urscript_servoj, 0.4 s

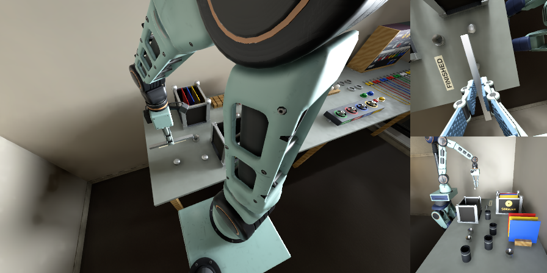R joints -19 4 3 123 0 53 112, 366 132 236, 1 0 -100, -100 0 -1, 13. Torso joints 388. Base. Head -20 52. Camera -9 110 698, 58 -21 -79, -34 -94 0
servoj([-0.3245, 0.0681, 0.0490, 2.1503, -0.0021, 0.9169, 1.9477])
rq_move(231)
set_torso([0.388])
set_base([0.000, 0.000, 0.0000])
set_head([-0.3506, 0.9077])

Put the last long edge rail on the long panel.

servoj([-0.3237, 0.0676, 0.0484, 2.1502, -0.0010, 0.9173, 1.9454])
rq_move(255)
set_base([0.010, -0.054, 0.0000])
set_head([-0.3491, 0.9077])
